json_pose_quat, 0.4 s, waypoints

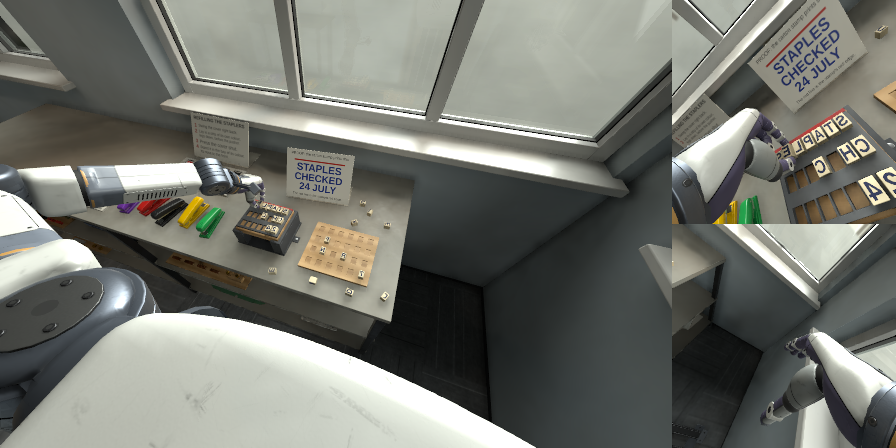R 346 -471 304, 0 0 -100, 100 0 0, 96, tips 15 -12 123, 21 106 124, 4 106 125, -13 107 122, -28 104 102. L 500 465 109, 0 0 -100, -100 -9 0, 8, tips 15 -30 124, 15 -63 125, 7 -44 67, -10 -41 59, -21 -40 54. Base. Head 22 53. Camera 118 28 675, 56 23 -80, 38 -93 0
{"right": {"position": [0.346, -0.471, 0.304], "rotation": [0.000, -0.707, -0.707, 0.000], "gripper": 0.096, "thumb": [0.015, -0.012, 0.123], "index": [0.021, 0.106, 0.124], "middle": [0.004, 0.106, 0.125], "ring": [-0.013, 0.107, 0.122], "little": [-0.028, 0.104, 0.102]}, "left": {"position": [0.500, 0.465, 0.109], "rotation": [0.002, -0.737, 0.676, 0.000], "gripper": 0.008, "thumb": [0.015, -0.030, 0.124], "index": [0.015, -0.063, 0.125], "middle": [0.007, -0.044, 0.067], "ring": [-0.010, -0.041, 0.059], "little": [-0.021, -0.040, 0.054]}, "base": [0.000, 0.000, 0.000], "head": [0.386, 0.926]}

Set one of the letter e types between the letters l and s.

{"left": {"position": [0.499, 0.466, 0.104], "gripper": 0.000, "thumb": [0.016, -0.038, 0.123], "index": [0.016, -0.057, 0.124], "little": [-0.021, -0.040, 0.055]}}
